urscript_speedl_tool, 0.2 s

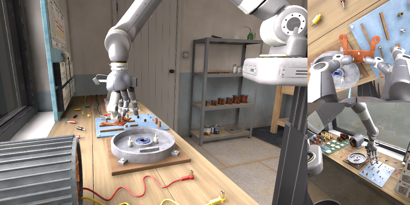R -125 214 692, -1 100 0, 21 0 98, 30, tips 0 -28 158, 30 98 175, 0 26 160, -30 96 176. Base. Camera 286, 0 22 98, 100 0 0

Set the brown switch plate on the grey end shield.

speedl(in_tool([-0.160, -0.150, -0.005, -0.03, -0.04, 1.40]), a=5)
rq_move(229)
set_thumb([0.000, 0.000, 0.000])
set_index([0.000, -0.010, 0.003])
set_middle([0.000, 0.005, 0.005])
set_ring([0.000, 0.000, 0.000])
set_base([0.000, 0.000, 0.00])
